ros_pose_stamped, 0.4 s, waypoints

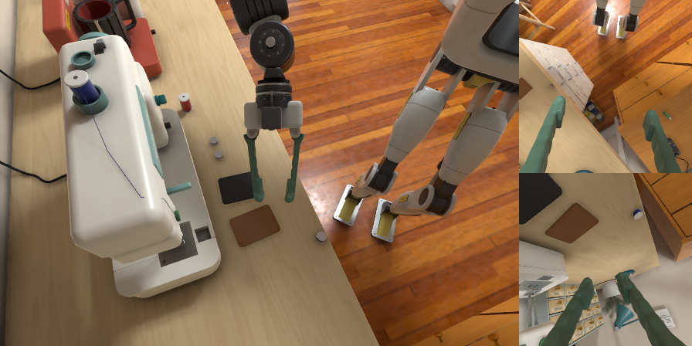R 535 -383 146, 72 37 -59, -35 93 16, 38. L 434 -13 354, 0 0 -100, 0 100 0, 124. Camera 748 -329 629, -44 -17 -88, -42 91 3
right_pose: {position: {x: 0.5349, y: -0.3825, z: 0.1463}, orientation: {x: -0.123, y: 0.882, z: 0.149, w: 0.429}}
right_gripper: {position: 0.0383}
left_pose: {position: {x: 0.4337, y: -0.0135, z: 0.3545}, orientation: {x: 0.000, y: 1.000, z: 0.000, w: 0.000}}
left_gripper: {position: 0.1240}

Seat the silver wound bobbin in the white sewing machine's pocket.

right_pose: {position: {x: 0.5525, y: -0.3124, z: 0.0921}, orientation: {x: -0.026, y: 0.901, z: -0.025, w: 0.433}}
left_pose: {position: {x: 0.4336, y: -0.0131, z: 0.3545}, orientation: {x: 0.000, y: 1.000, z: 0.000, w: 0.000}}
